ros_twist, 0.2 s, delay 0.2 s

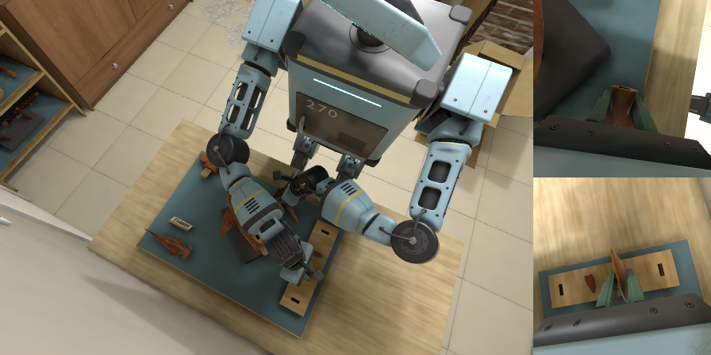R 470 121 101, -1 47 -88, 100 2 0, 18. L 268 -75 52, 9 -42 -90, -100 -2 -10, 38. Base. Camera 625 60 1030, -37 -20 -91, -48 88 0

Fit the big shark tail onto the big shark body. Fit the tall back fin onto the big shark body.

right_twist: {linear: {x: -0.034, y: -0.112, z: 0.140}, angular: {x: 0.00, y: 0.00, z: -0.04}}
right_gripper: {position: 0.000}
left_twist: {linear: {x: 0.062, y: 0.066, z: 0.049}, angular: {x: -0.20, y: -0.68, z: -0.05}}
left_gripper: {position: 0.000}
cmd_vel: {linear: {x: 0.000, y: 0.000}, angular: {z: 0.00}}
